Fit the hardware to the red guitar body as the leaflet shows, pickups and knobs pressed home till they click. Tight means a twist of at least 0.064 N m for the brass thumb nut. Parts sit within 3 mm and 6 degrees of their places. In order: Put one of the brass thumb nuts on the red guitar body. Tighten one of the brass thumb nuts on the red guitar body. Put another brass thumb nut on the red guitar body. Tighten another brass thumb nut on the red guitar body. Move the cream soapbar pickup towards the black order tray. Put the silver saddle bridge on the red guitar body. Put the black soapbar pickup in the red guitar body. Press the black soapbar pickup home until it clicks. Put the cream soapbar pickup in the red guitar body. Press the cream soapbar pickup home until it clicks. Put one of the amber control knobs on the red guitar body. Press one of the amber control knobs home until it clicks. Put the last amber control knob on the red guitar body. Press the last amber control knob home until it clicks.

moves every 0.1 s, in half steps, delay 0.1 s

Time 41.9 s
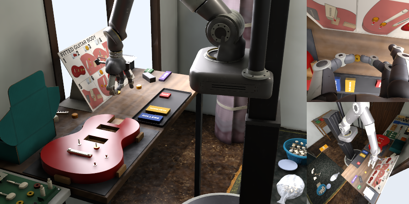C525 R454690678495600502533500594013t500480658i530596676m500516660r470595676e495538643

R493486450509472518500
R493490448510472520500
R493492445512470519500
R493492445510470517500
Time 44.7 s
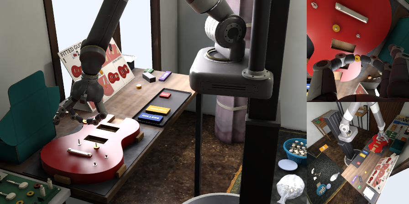C525 R431678584481598499402481509013t500480658i530596676m500516660r470595676e500528594

R483498455504472479500
R483502458504474482500
R485512464501478484500
R489522476500484487500
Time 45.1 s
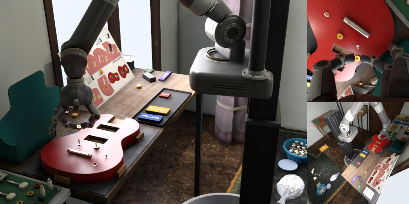C525 R428678574496600500401496487013t500480658i530596676m500516660r470595676e494534593

R493528488
R499526496
R500518500
R501512502
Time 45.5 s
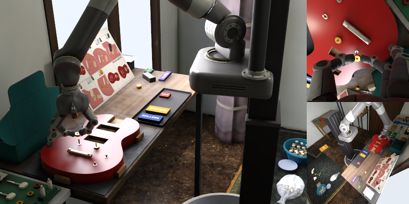C525 R427684572500600500402500482013t500480658i530596676m500516660r470595676e489540592

R500506500500500500500
R500502500
hold
hold
R501502502
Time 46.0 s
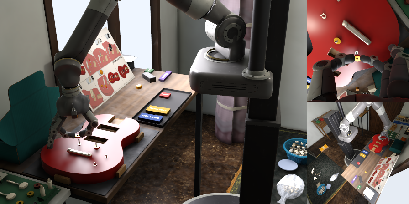C525 R427685572500600500402500482013t500480658i530596676m500516660r470595676e488541591

R503506500
R504508499
R502510499
R500512500
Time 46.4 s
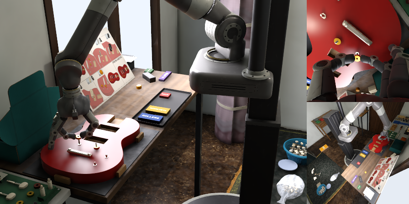C525 R427686572500600500402500482013t500480658i530596676m500516660r470595676e488541591

R501512502
R501512502500500503500
R500512500498500507500
R502512499499498508500
